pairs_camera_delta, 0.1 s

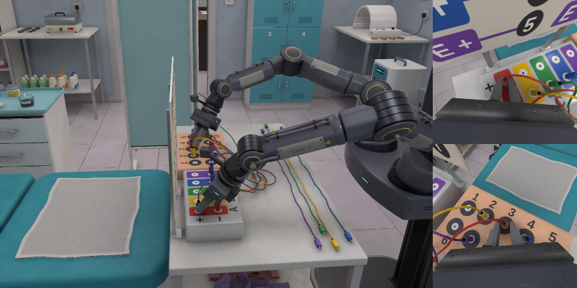R -83 -5 1427, -45 89 2, -63 -33 71, 21. L -38 165 1037, -54 65 54, 36 -40 84, 11. Base. Camera 672, 1 -90 -43

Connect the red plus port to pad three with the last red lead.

R: position x=+1 y=+0 z=+0 grip=+4 | L: position x=+0 y=-2 z=-1 rotation rx=+0.0 ry=-0.1 rz=+0.2 grip=+11 | base forward=+0 left=+0 turn_left=+0.0
